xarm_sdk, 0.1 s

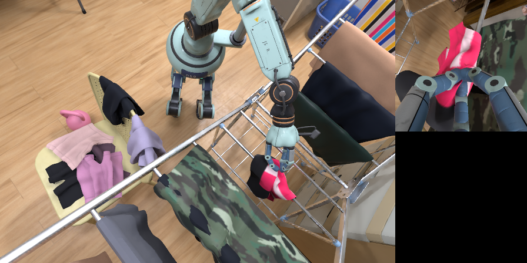R 609 276 902, 72 21 -66, 59 -69 43, 0, tips 0 -6 148, 6 3 147, -11 6 148. Camera 745 -54 1552, -34 8 -94, -4 99 10
arm.set_servo_cartesian([608.8, 276.2, 901.8, 147.0, -38.4, 62.4])
arm.set_gripper_position(1)
arm.move_thumb(0.0, -5.7, 147.8)
arm.move_index(5.5, 2.6, 147.4)
arm.move_middle(-10.7, 6.4, 148.0)

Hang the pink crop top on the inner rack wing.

arm.set_servo_cartesian([607.2, 277.1, 900.8, 147.1, -38.4, 62.4])
arm.set_gripper_position(234)
arm.move_thumb(0.0, 23.5, 127.2)
arm.move_index(-26.7, -15.3, 116.6)
arm.move_middle(24.7, -14.3, 117.7)
